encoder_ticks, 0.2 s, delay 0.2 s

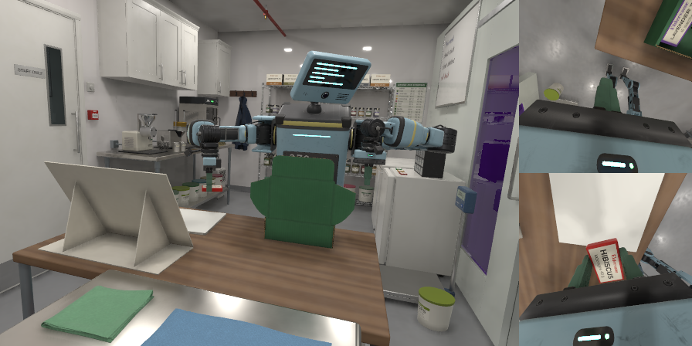R joints 105 63 -83 101 89 -93 106, 481 -365 1006, 0 0 -100, -93 -38 0, 49. L joints 114 58 -84 129 99 -97 72, 365 238 1056, -1 1 -100, 0 -100 -1, 0. Torso joints 464. Base. Camera 1628 86 1280, -96 -21 -17, -22 97 4
3244,2760,1104,3202,3060,984,3259,49,3349,2704,1095,3515,3180,944,2868,0,464,0,0,2048

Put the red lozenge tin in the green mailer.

3237,2628,1115,3237,3050,972,3246,43,3349,2705,1096,3515,3179,945,2867,0,465,0,0,2048
